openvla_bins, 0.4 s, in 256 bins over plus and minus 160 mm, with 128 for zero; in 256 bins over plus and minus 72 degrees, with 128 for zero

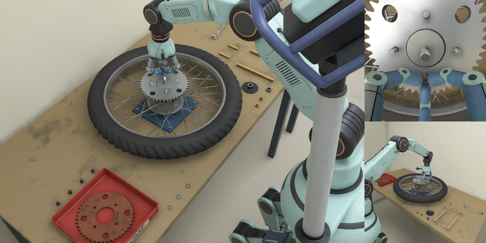R -70 -179 1409, 1 65 76, -93 -27 24, 11, tips 0 -14 132, 12 6 132, -11 7 132. Base. Camera 1083, -1 -66 -75

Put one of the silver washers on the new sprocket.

128 130 130 128 128 128 0 128 128 128 128 128 128 128 128 128 128 128 128
